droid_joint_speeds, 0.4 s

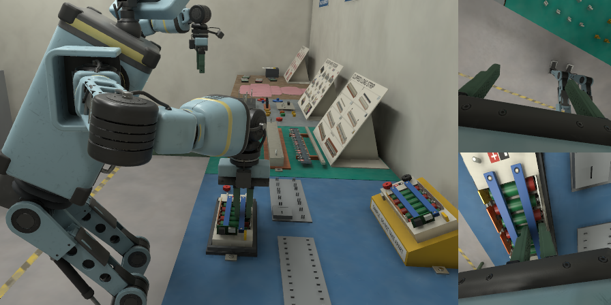R joints 117 80 -99 126 83 -82 -30, 385 -375 844, 0 0 -100, 97 -22 0, 15. L joints 34 106 16 115 114 -101 29, 365 446 1071, 0 0 -100, 0 -100 0, 110. Torso joints 376. Base. Camera 220 -1155 1257, 16 93 -32, 99 -16 2

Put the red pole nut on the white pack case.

[0.03, -0.21, 0.11, 0.16, 0.06, -0.11, -0.42, 0.87, 0.00, 0.00, 0.00, 0.00, 0.00, 0.00, 0.00, 0.00, 0.000, 0.000, 0.000, 0.000]
